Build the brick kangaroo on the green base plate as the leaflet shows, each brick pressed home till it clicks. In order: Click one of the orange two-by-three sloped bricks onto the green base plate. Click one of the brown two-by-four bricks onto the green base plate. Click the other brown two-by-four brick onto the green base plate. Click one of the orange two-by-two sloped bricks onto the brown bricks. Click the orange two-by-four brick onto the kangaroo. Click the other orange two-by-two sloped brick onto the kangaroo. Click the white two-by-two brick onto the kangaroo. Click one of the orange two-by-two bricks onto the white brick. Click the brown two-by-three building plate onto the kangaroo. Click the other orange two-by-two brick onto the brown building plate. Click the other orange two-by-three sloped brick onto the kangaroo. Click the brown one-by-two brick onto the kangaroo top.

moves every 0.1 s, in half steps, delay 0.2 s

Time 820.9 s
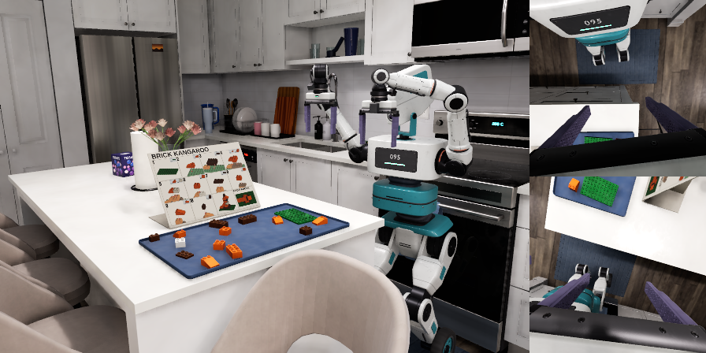C512 R561553733500600500429500570128e577521797 L612561678500600500572500430128e684516672

hold
R500496500 L500496500
R500486500e500486500 L500486500e500486500
R500472500e500470500 L500472500e500468500
R500458500e500458500 L500458500e500458500
R500448500e503454497 L500448500e498458501
R500450500e503456495 L500450500e498458501
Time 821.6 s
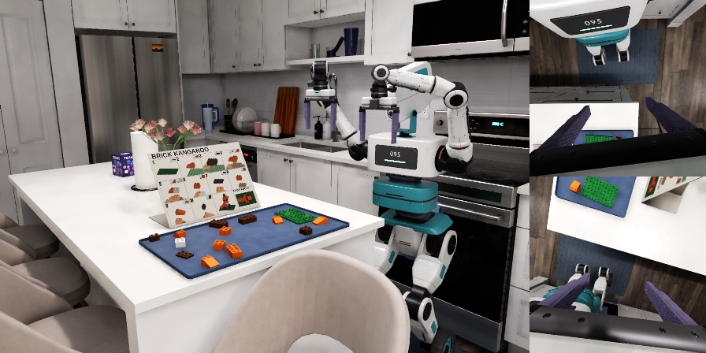C512 R561547733500600500429500570128e577516797 L612555678500600500572500430128e683510672

R500454500e501458498 L500456500e498460501
R500460500e500460500 L500458500e500460500
R500462500e498460501 L500460500e500460500
R500462500e499460502 L500462500e500460500
R500462500e500460500 L500462500e500458500
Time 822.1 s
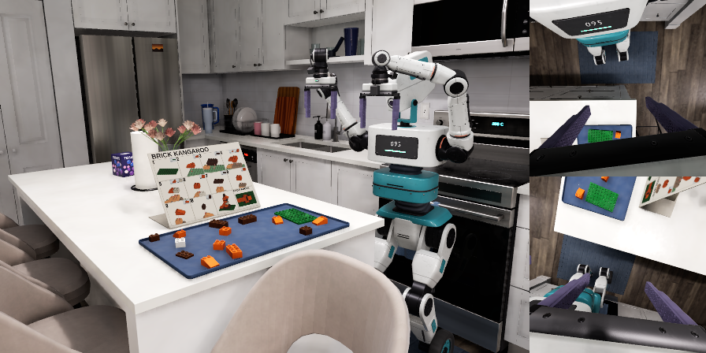C512 R561535733500600500429500570128e577504796 L612542678500600500572500430128e683499672

R500460500e500460500 L500460500e500458500
R500460500e500460500 L500460500e500458500
R500464500e499460502 L500464500e502460499
R500474500e496466507 L500476500e505462496
Re497480505 L500488500e503478497
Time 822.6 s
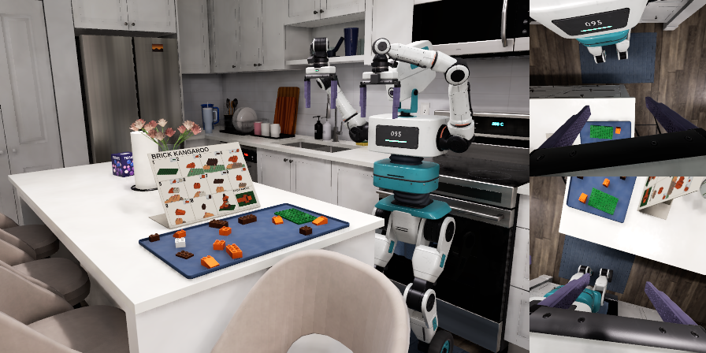C512 R561524733500600500429500570128e577493797 L612532678500600500572500430128e683488672

hold
hold
hold
hold
hold
B501500503
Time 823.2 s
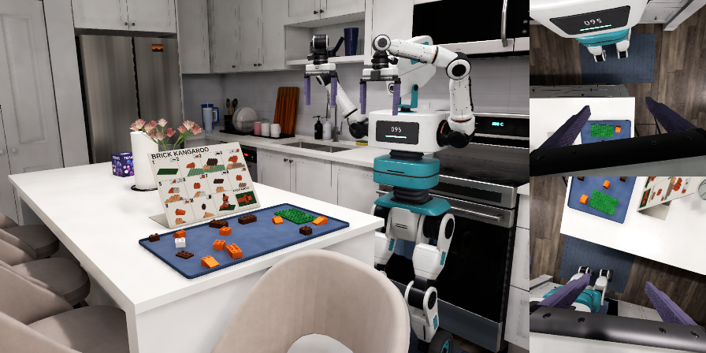C512 R561523733500600500429500570128e577490797 L612530678500600500572500430128e684485672

B502500510
B504500518
B506500525
B509500532
R499500498 B510500539
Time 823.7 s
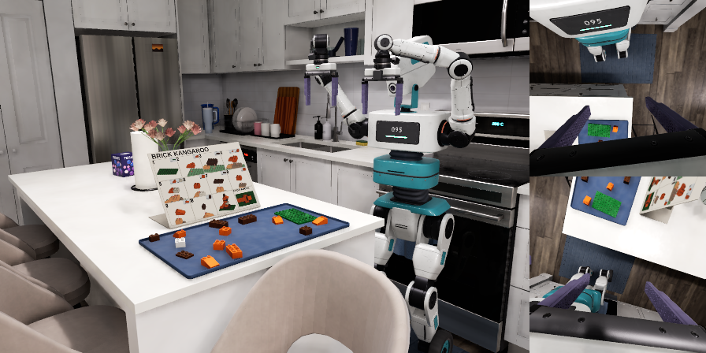C512 R561523726500600500425500566128e573490792 L615530674500600500575500434128e686485671

B511501545
B513501551
L502500499 B515501558
R499500498 B516501563
L501500498 B517501567
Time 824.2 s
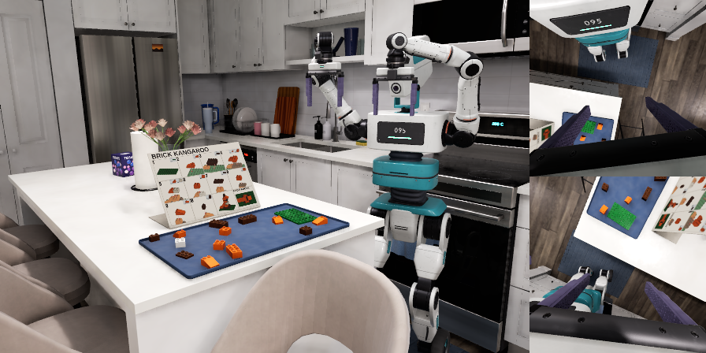C512 R563523702500600500414500552128e563490768 L625530660500600500586500448128e696485670

B518501572
R502500499 B518501576
R501500498 B519501578
B520502580
B521502582
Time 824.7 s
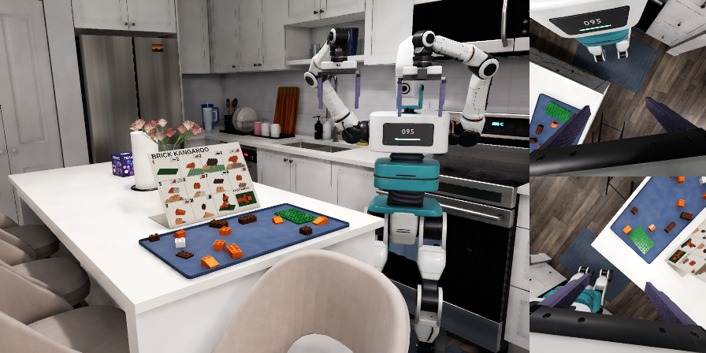C512 R575523666500600500404500526128e557490730 L646530643500600500597500474128e712485673

B521502583
B521501583
B520501583
B520502582
B520502580
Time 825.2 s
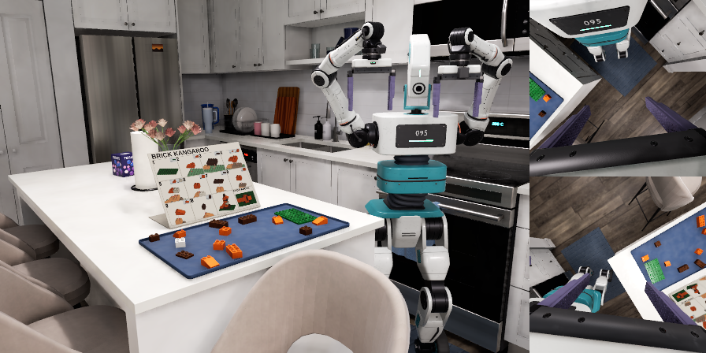C512 R599523631500600500400500495128e562490687 L674530632500600500600500505128e727485680

B520501577
B519501574
B517501570
B516501566
B515501561
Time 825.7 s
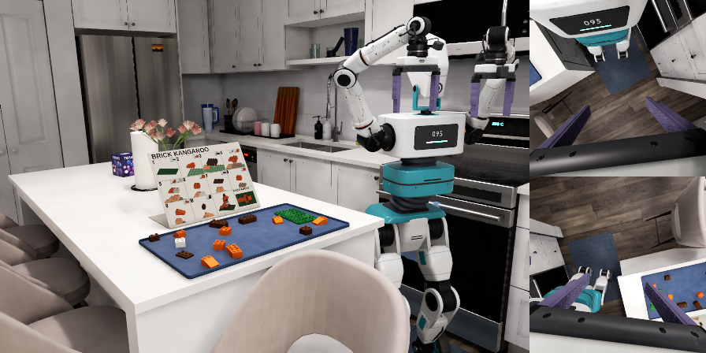C512 R630523608500600500406500467128e579490650 L702530629500600500594500534128e739485691

B514501556
R498500501 B513501550
L498500501 B511500543
B509500537
B507500530
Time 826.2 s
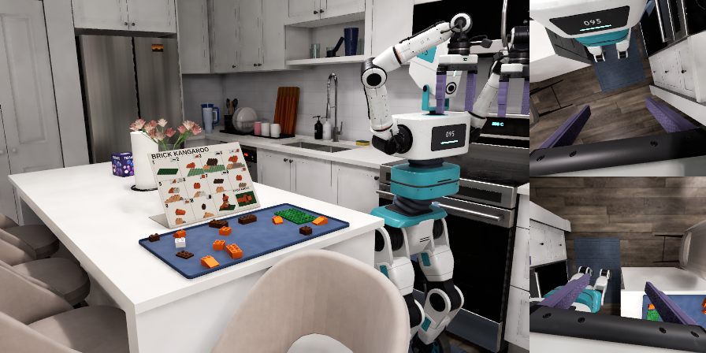C512 R656523597500600500414500448128e597490628 L722530633500600500585500552128e745485700

B506500522
R498500501 B504500515
L498500499 B502500508
B501500500
B504500493
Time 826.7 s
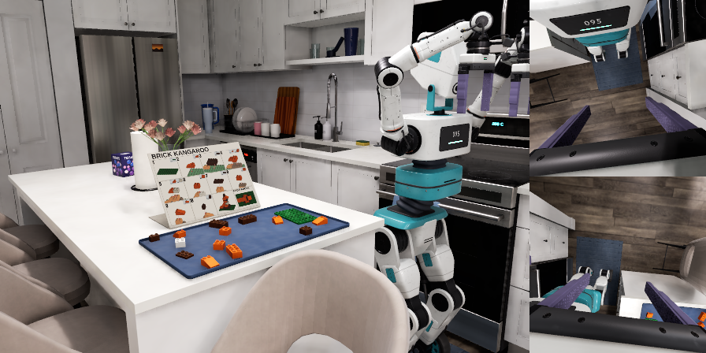C512 R666523594500600500419500442128e604490620 L729530635500600500581500558128e747485704

B509500486
B513500480
B517500474
R498500499 B522499467
B526499461
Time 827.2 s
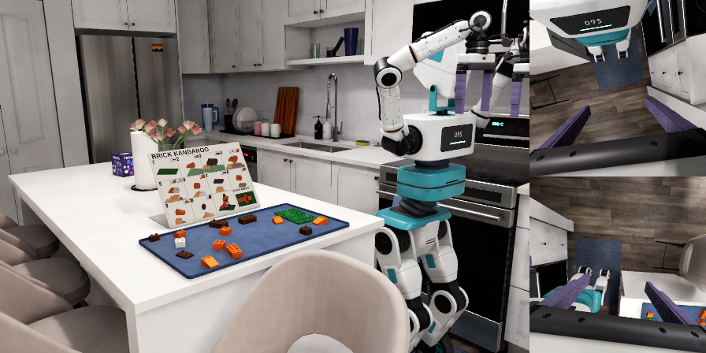C512 R662523590500600500415500447128e603490620 L727530627500600500584500554128e749485695

B530499455
B533499450
L499500498 B536498444
B539498440
B542497435
